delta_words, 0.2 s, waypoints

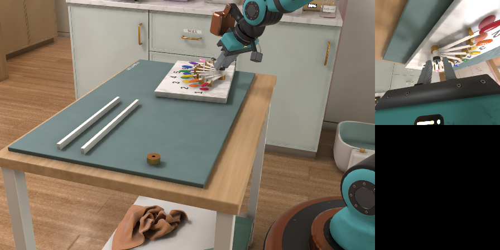R 118 344 1183, -38 81 45, -76 0 -64, 27. Camera 1138, 2 42 91, 100 -4 0

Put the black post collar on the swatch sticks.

R right 0 open 5
